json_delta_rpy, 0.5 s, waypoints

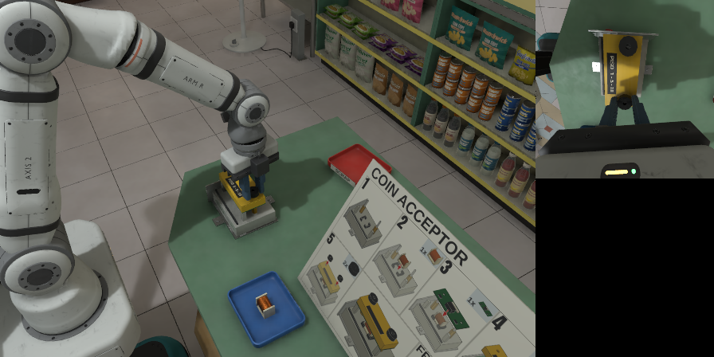R 486 -3 105, 0 0 -100, 99 12 0, 24. Base. Camera 195 -640 807, 33 64 -69, 87 -49 -4

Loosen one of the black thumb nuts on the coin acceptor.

{"arm": {"position": {"x": -0.3, "y": 0.9, "z": -0.2}, "rotation": {"roll": 0.3, "pitch": -0.1, "yaw": 61.6}, "grip": 0.17}, "base": {"forward": 0.1, "left": 0.0, "turn_left": 0.0}}
